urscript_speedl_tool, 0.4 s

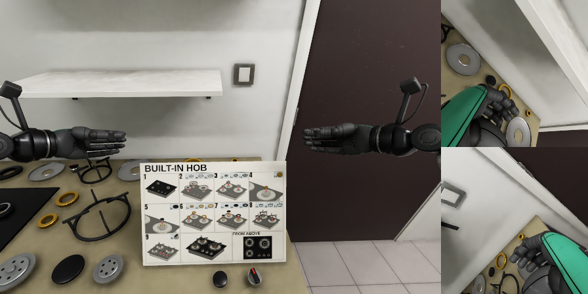R 233 244 451, -94 18 29, 34 45 82, 49, tips 15 15 124, 21 79 125, 4 79 125, -12 80 122, -27 82 109. L -264 248 445, 91 18 36, 41 -45 -79, 50, tips 15 -14 124, 21 -79 125, 4 -79 125, -12 -80 122, -27 -82 109. Base. Camera 602, 0 54 84, 100 0 0

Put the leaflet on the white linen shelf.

speedl(in_tool([-0.165, 0.027, 0.026, 0.00, 0.00, 0.00]), a=5) # right
rq_move(123) # right
set_thumb([0.000, 0.000, 0.000]) # right
set_index([0.000, 0.000, 0.000]) # right
set_middle([0.000, 0.000, 0.000]) # right
set_ring([0.000, 0.000, 0.000]) # right
set_little([0.000, 0.000, 0.000]) # right
speedl(in_tool([-0.167, -0.028, 0.016, 0.00, 0.00, 0.00]), a=5) # left
rq_move(123) # left
set_thumb([0.000, 0.000, 0.000]) # left
set_index([0.000, 0.000, 0.000]) # left
set_middle([0.000, 0.000, 0.000]) # left
set_ring([0.000, 0.000, 0.000]) # left
set_little([0.000, 0.000, 0.000]) # left
set_base([0.001, 0.000, 0.000])
